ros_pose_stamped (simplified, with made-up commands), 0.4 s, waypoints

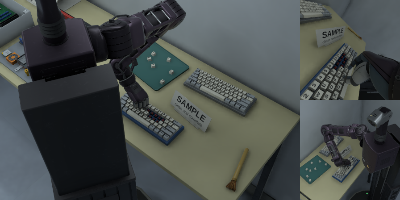R 165 -251 76, 1 1 -100, -88 -48 -1, 13, tips 13 22 105, 12 57 105, 6 38 60, -8 34 55, -18 33 49. Base. Camera -781 -10 1260, 62 -18 -76, -31 -95 -2
pose: {position: {x: 0.1653, y: -0.2513, z: 0.0757}, orientation: {x: -0.861, y: 0.508, z: -0.001, w: 0.005}}
gripper: {position: 0.0128}
thumb: {thumb_x: 0.0125, thumb_y: 0.0221, thumb_z: 0.1046}
index: {index_x: 0.0123, index_y: 0.0569, index_z: 0.1051}
middle: {middle_x: 0.0056, middle_y: 0.0380, middle_z: 0.0603}
ring: {ring_x: -0.0084, ring_y: 0.0337, ring_z: 0.0554}
little: {little_x: -0.0181, little_y: 0.0335, little_z: 0.0490}
base: {forward: 0.0000, left: 0.0000, turn_left: 0.000}

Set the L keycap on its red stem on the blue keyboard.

pose: {position: {x: 0.1625, y: -0.2462, z: 0.0869}, orientation: {x: -0.861, y: 0.508, z: 0.000, w: 0.004}}
gripper: {position: 0.0123}
thumb: {thumb_x: 0.0129, thumb_y: 0.0218, thumb_z: 0.1045}
index: {index_x: 0.0121, index_y: 0.0563, index_z: 0.1050}
middle: {middle_x: 0.0047, middle_y: 0.0372, middle_z: 0.0620}
ring: {ring_x: -0.0084, ring_y: 0.0337, ring_z: 0.0555}
little: {little_x: -0.0176, little_y: 0.0332, little_z: 0.0496}
